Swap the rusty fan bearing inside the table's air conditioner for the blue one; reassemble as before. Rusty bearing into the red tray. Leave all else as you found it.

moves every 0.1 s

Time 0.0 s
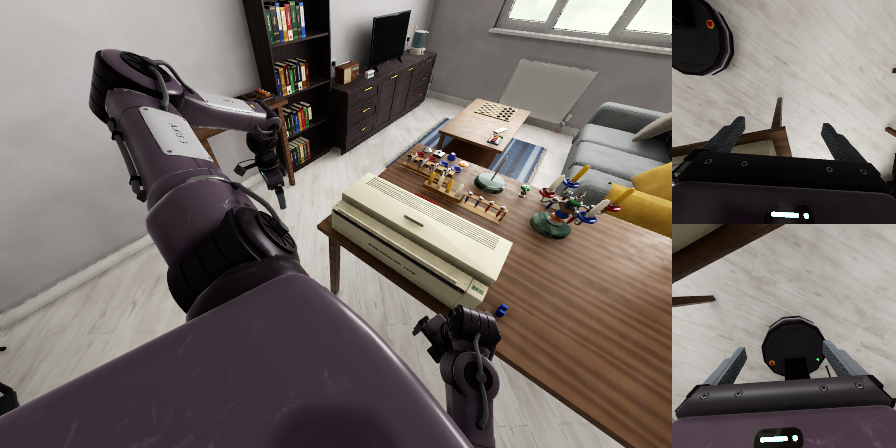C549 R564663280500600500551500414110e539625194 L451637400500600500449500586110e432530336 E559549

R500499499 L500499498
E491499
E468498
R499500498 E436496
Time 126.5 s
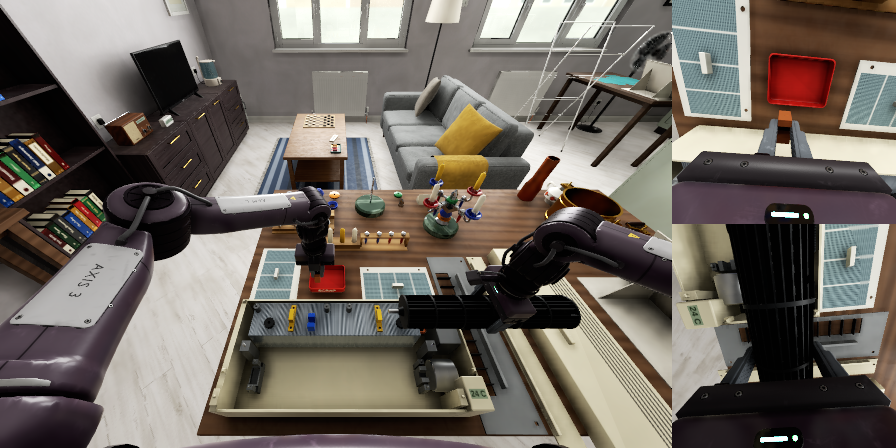C546 R594640308500600500502500600079e630549247 L488658349500600499600500498017e434557308 E500545

L517532531
L513528525
L509522517
L504513508
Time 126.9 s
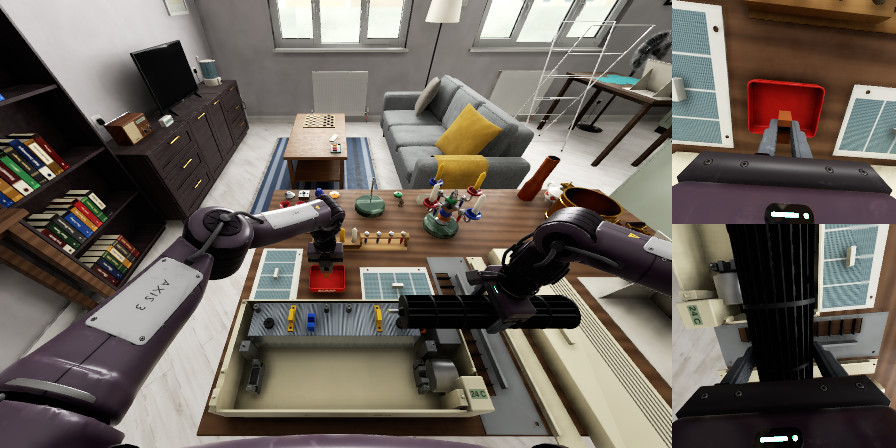C546 R594640308500600500502500600079e629549247 L495671360500600499600500498017e454567306 E500545

hold
hold
hold
L498499498500500499500
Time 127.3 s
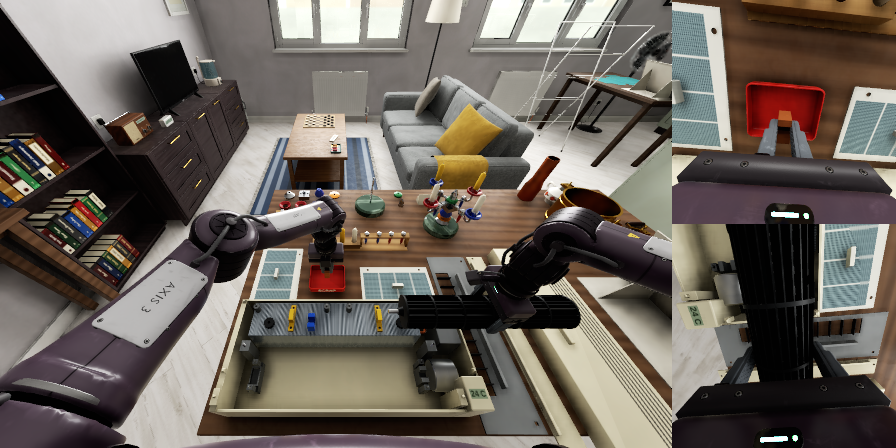C546 R594640308500600500502500600079e630549247 L495672361500600500600500498017e456568306 E500545

hold
L499499498
hold
hold
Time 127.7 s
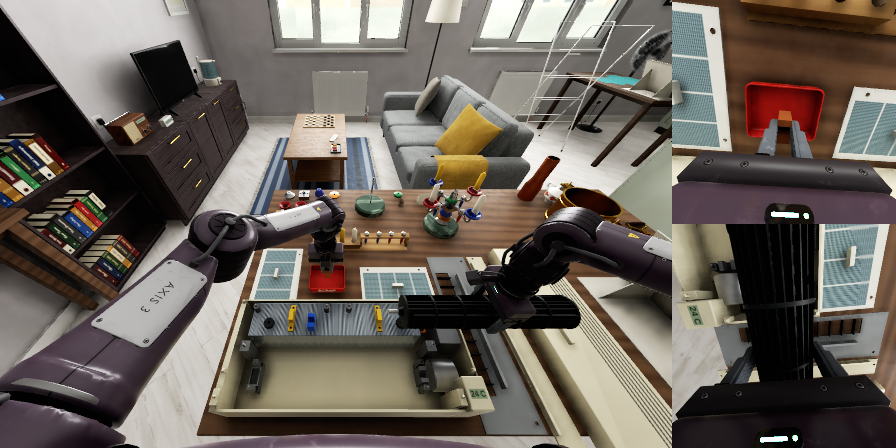C546 R594640308500600500502500600079e629549247 L495672361501600500600499498017e456568306 E500545

L498504499
L497511501
L498516501
L498518499
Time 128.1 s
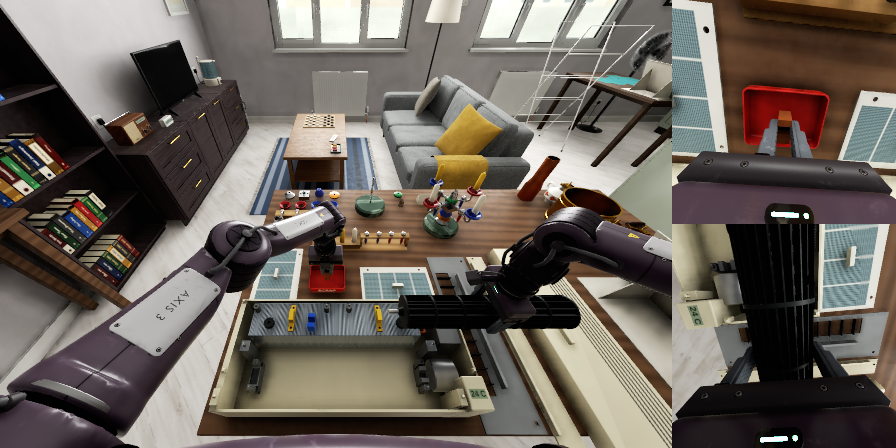C546 R594640308500600500502500600079e630549247 L495678362501600500600499498017e461573304 E500545

L499517498
L498515498501500501519
L499509497
L499501497500500500500
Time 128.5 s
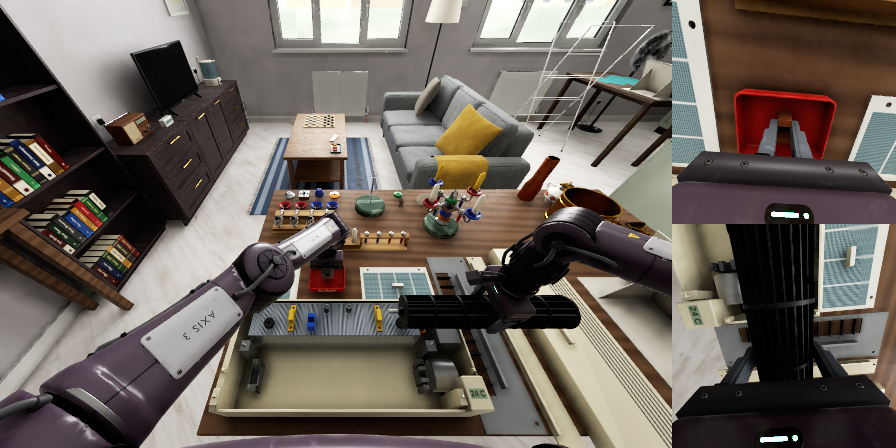C545 R594640308500600500502500600079e629549247 L495683363500600500600500498020e469580298 E500545

hold
L497499497
hold
hold
hold
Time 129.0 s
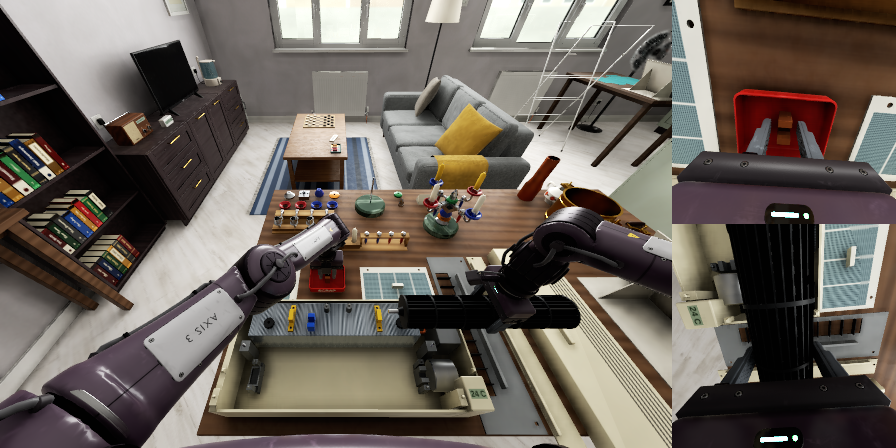C546 R594640308500600500502500600079e629549247 L495684362500600500600500498036e470581298 E500545

hold
L497489496e486486510
L497479495e473474518
L496470491e463468520
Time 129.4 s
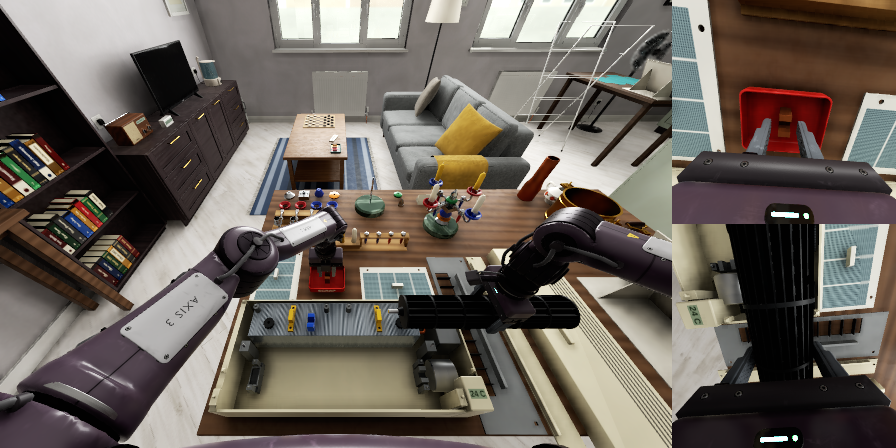C546 R593640308500600500502500600079e629549247 L494678362500600500600500498036e463574302 E500545

L496466484
L496465477
L495467467
L494468461
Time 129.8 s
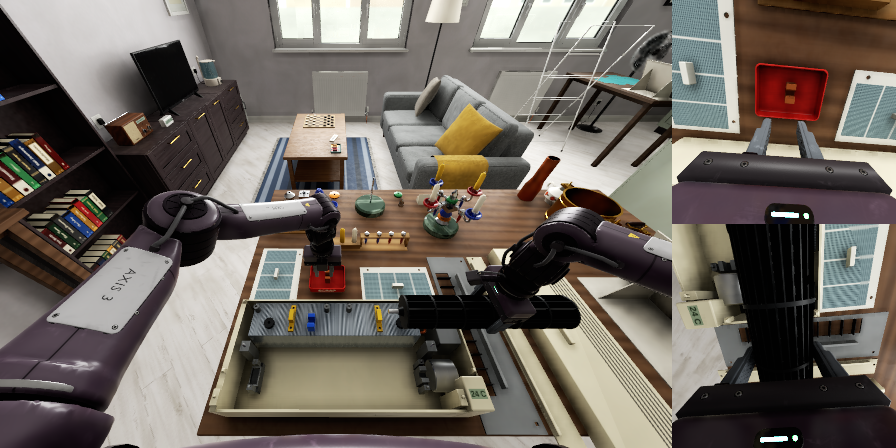C546 R594640308500600500502500600079e630549247 L492663351500600501600500498036e443561308 E500545

L494469460
L494471461
L493471461
L493473459e477483495
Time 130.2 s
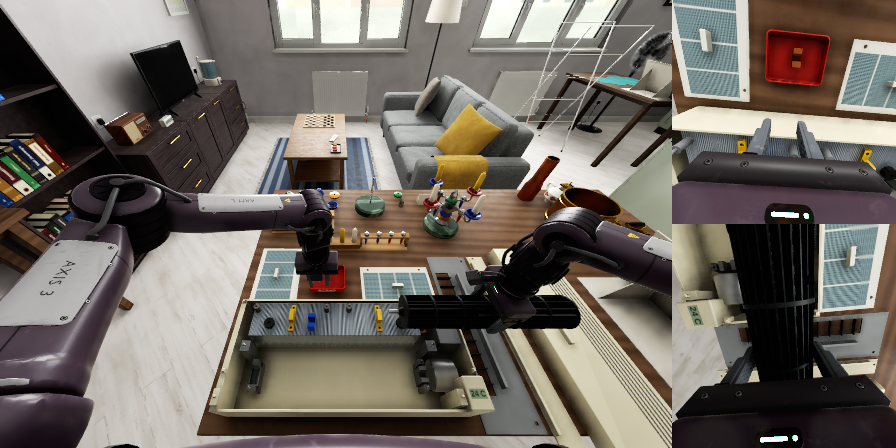C546 R594640308500600500502500600079e630549247 L490652337500600501600500498036e428552307 E500545

L492476457e480483494
Re500497502 L492481455e484480494
L492487454e486484494
L493492459e491492496
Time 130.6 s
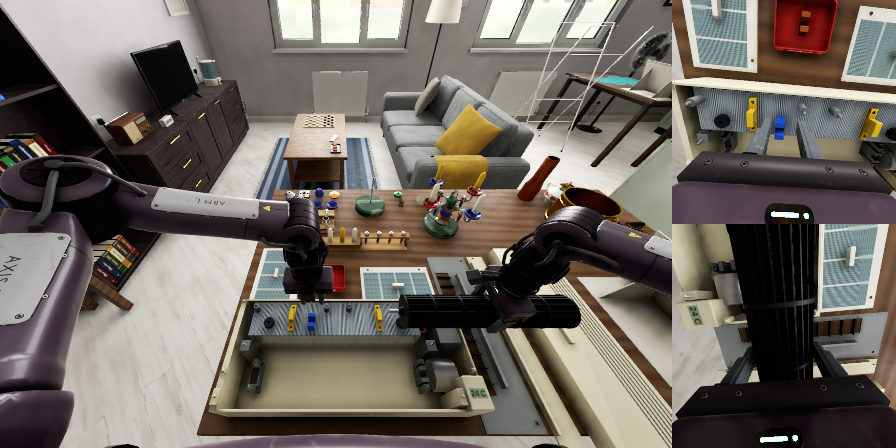C545 R594640308500600500502500600079e630549247 L486642317500600500600500498036e420544304 E500545

L494496469
L496497482
hold
L499499498
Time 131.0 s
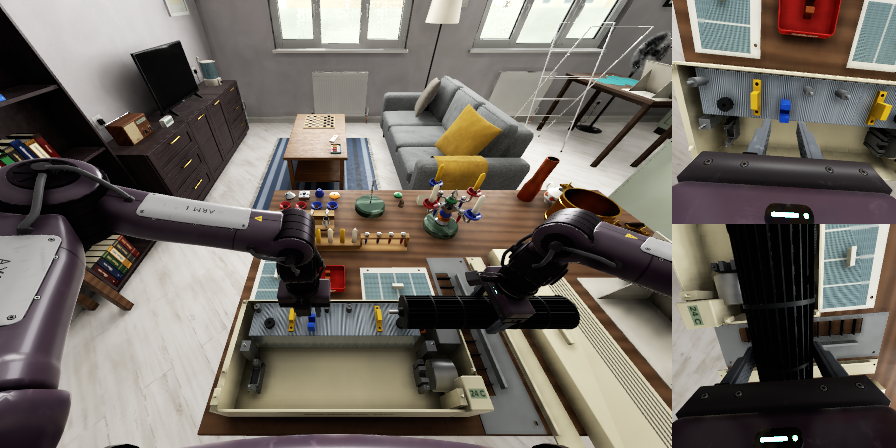C545 R594641308500600500502500600079e630549248 L485642311500600500600500498036e417544303 E500545

hold
hold
Re499505502 L499509499
L500519499501501500500
L500524499
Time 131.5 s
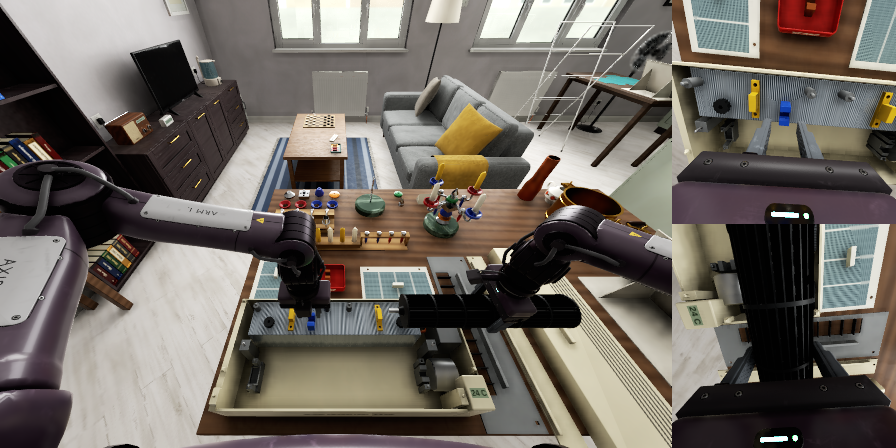C545 R594639308500600500502500600079e630549247 L485645311500600500600500498036e418546304 E500545

L500525499
L499523499500500500500
L499518499
L499510499
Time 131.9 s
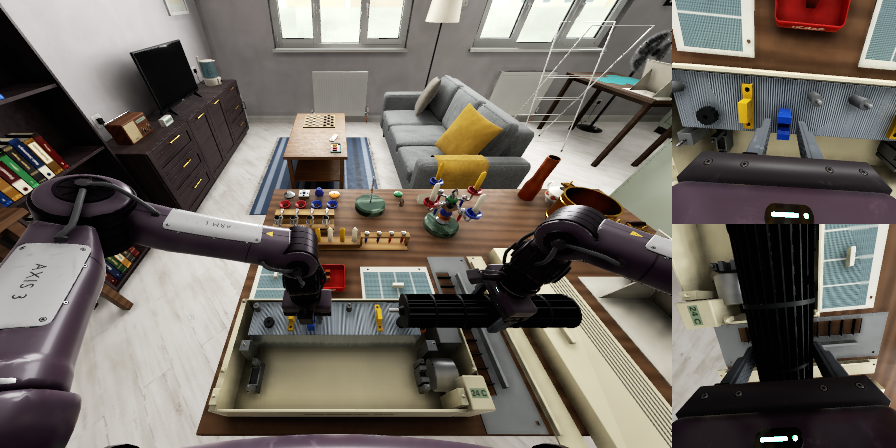C545 R594639308500600500502500600079e630549247 L485655311500600500600500497036e420551305 E500545

hold
L499500499
L499500499500500500464
hold
hold
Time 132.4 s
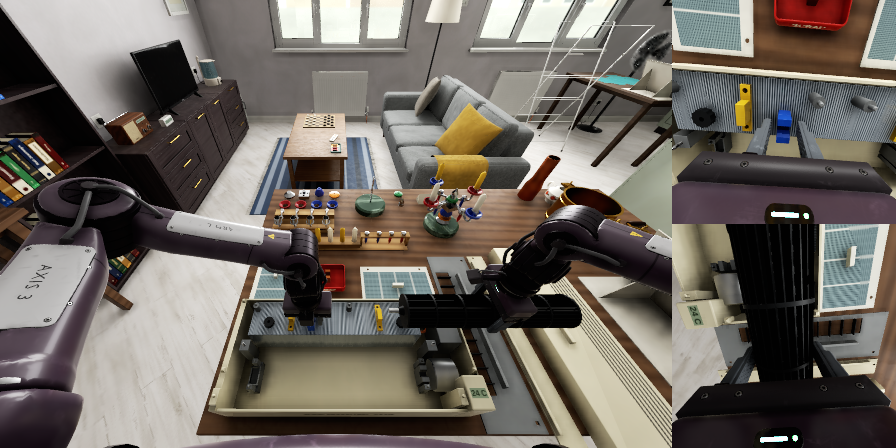C545 R594639308500600500502500600079e630549247 L485656311500600500600500497036e420552305 E500545

hold
hold
hold
hold
hold
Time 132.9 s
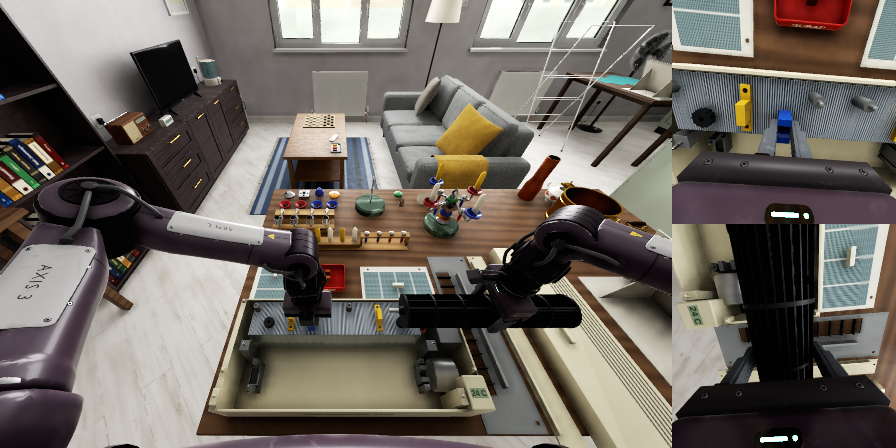C545 R594639308500600500502500600079e630549247 L485656311500600500600500497017e420552305 E500545

L498488498
L496476497
L487468490
L476467481
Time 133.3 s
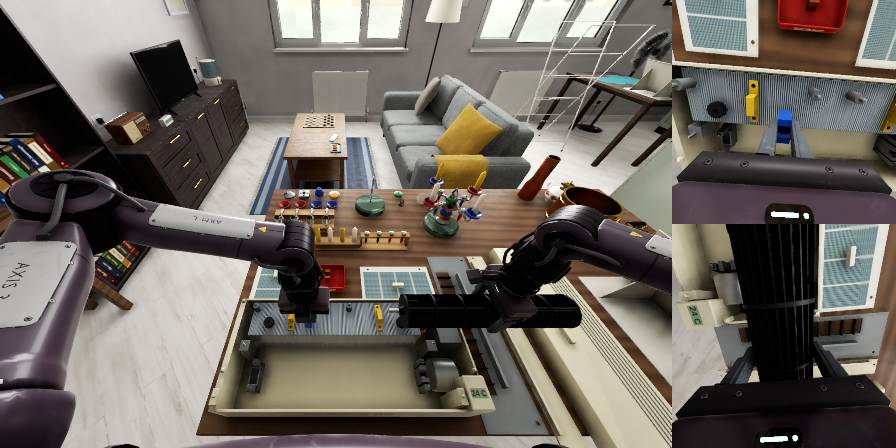C546 R594639308499600500502500600079e629549247 L483647309500600500600500497017e416547303 E500545

L465477474e465484481
L459490470
L456500468
L456506468500499500500
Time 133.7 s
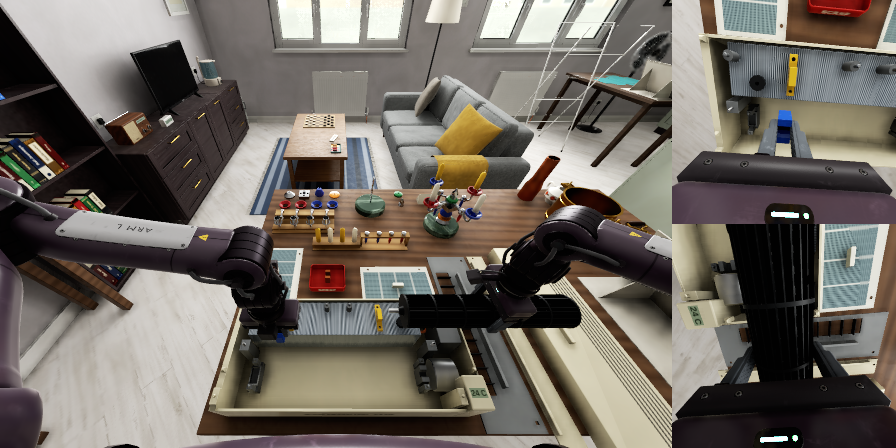C545 R594639308500600500502500600079e630549247 L466642297500600500600500497017e398544293 E500545

L457511469
L460516470
L470527477
L481538485e487523484
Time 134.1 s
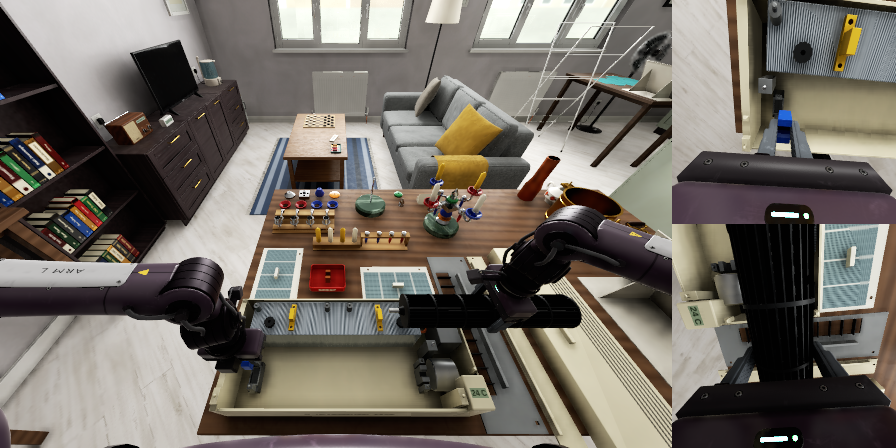C545 R594639308500600500502500600079e630549248 L450650286500600501600500498017e383550278 E500545

L490537493e497522494
L496528498
L499515499
hold
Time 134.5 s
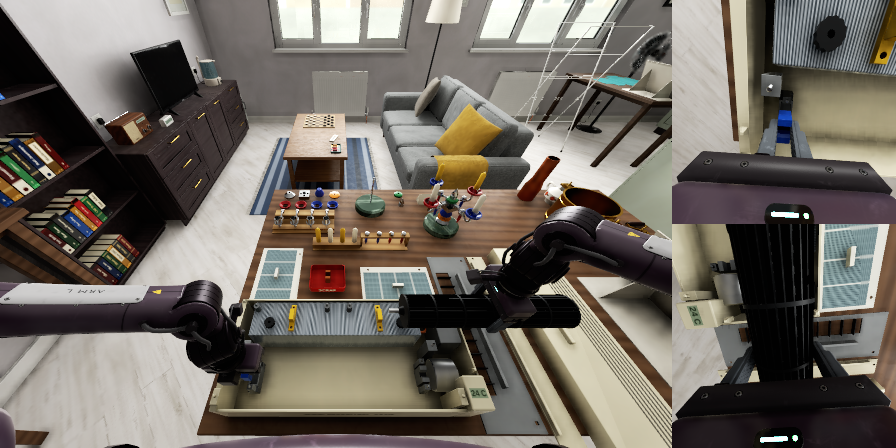C545 R594640308500600500502500600079e630549248 L447662284500600500600500498017e382557276 E500545

hold
hold
hold
hold
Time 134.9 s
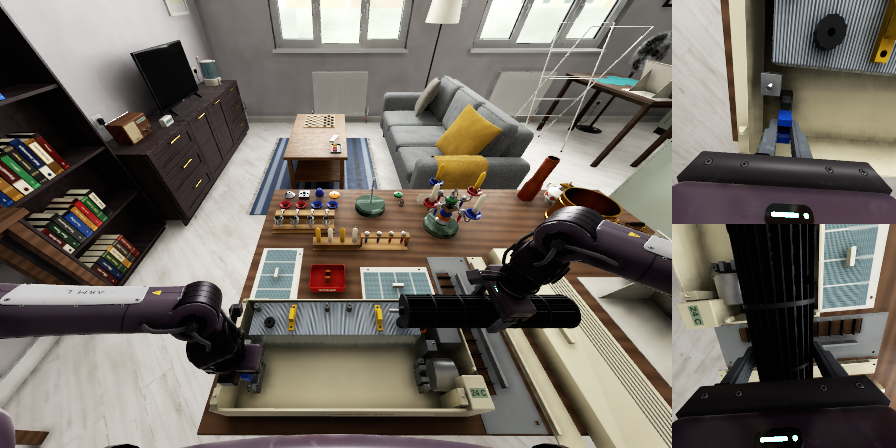C545 R594639308500600500502500600079e630549248 L447663284500600500600500498017e382557276 E500545

hold
L500508500499500503500
L501516500498500505500
L501519499497500506500
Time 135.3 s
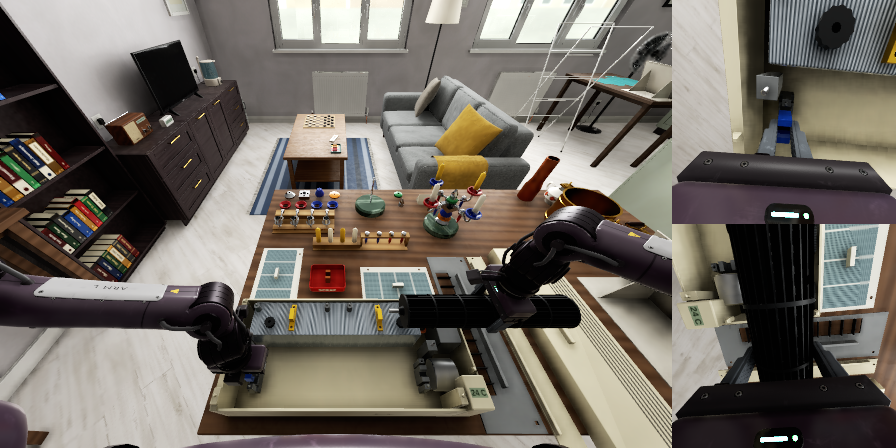C545 R594639308500600500502500600079e630549248 L448666284496600499600504498017e386559281 E500545

L500518499497500505500
L499514499498500503500
L499508499
L500504500
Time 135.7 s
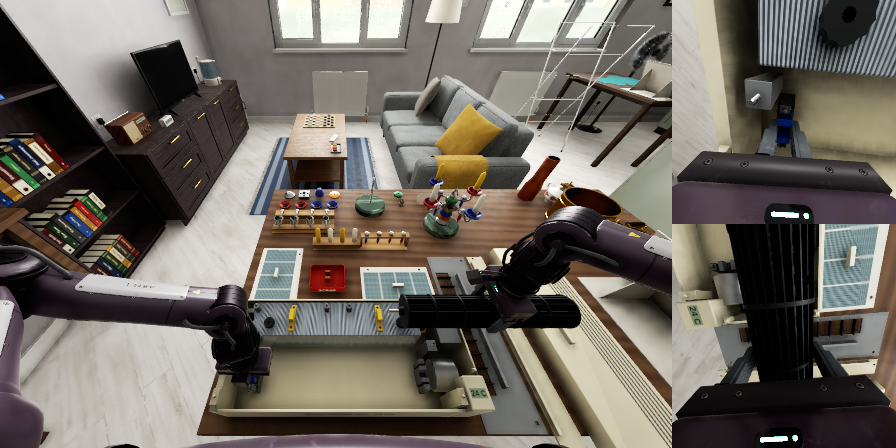C545 R594639308500600500502500600079e630549247 L448672284491599496600509498017e391563286 E500545

L501502502
L501501502501500499500
L500501501502500497500
L499502500503500494500e484501483
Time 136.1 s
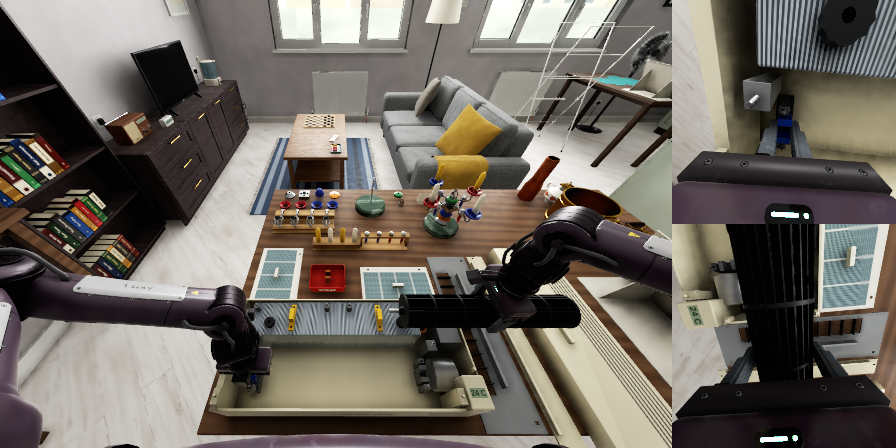C545 R594639308500600500502500600079e630549248 L448673285494600497600506498017e390563285 E500545

L498503498504500492500e478505472
hold
L499501499502500498500
hold
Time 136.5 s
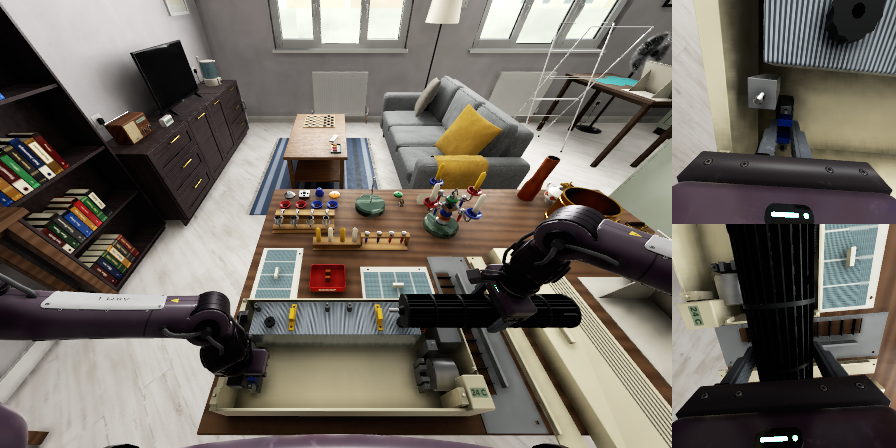C545 R594639308500600500502500600079e630549248 L448673285500600500600500498017e385564278 E500545

hold
L499505499
L499510499
L500511499
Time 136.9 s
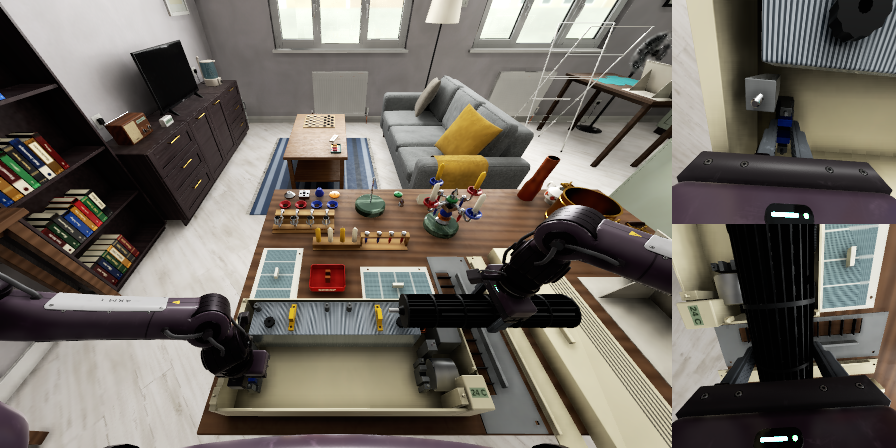C545 R594639308500600500502500600079e630549248 L448675285500600500600500498017e385565278 E500545

L500511499
L499513499
L499514499
hold
hold
